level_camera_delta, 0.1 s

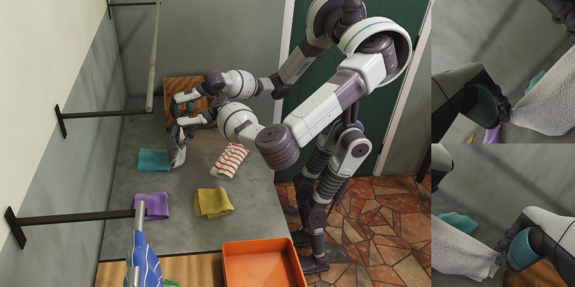R -187 976 1497, -30 95 -3, -95 -30 -9, 0, tips 21 43 154, 32 61 155, 6 63 155. L -170 975 1285, -38 87 -32, 91 41 1, 0, tips 19 -43 154, 31 -62 155, 6 -63 155. Base. Camera 1913, 0 60 80, 100 1 0

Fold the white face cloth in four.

R514516503500500507500t503528490i496483493m501493496 L513516500501500507500t506472490i498517493m501509495 B500500500
